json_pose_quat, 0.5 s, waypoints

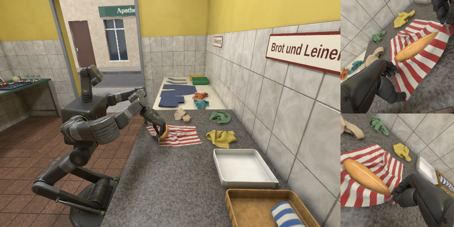R 509 -111 74, 0 1 -100, 100 -3 0, 0, tips 14 40 125, 21 50 125, 3 49 125, -13 47 122, -28 49 110. L 445 96 37, 0 0 -100, -100 -5 0, 60, tips 15 -9 124, 21 -85 125, 4 -84 126, -13 -85 122, -27 -87 109. Base. Camera 564 -1005 604, 1 91 -41, 100 -3 -3
{"right": {"position": [0.509, -0.111, 0.074], "rotation": [0.001, -0.718, -0.696, -0.004], "gripper": 0.000, "thumb": [0.014, 0.040, 0.125], "index": [0.021, 0.050, 0.125], "middle": [0.003, 0.049, 0.125], "ring": [-0.013, 0.047, 0.122], "little": [-0.028, 0.049, 0.110]}, "left": {"position": [0.445, 0.096, 0.037], "rotation": [0.000, 0.725, -0.689, 0.001], "gripper": 0.060, "thumb": [0.015, -0.009, 0.124], "index": [0.021, -0.085, 0.125], "middle": [0.004, -0.084, 0.126], "ring": [-0.013, -0.085, 0.122], "little": [-0.027, -0.087, 0.109]}, "base": [0.000, 0.000, 0.000]}

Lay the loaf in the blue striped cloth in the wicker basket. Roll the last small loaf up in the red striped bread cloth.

{"right": {"thumb": [0.020, 0.076, 0.105], "index": [0.019, 0.029, 0.114], "middle": [0.005, 0.040, 0.120]}, "left": {"position": [0.446, 0.095, 0.015], "gripper": 0.061, "ring": [-0.013, -0.085, 0.121]}}
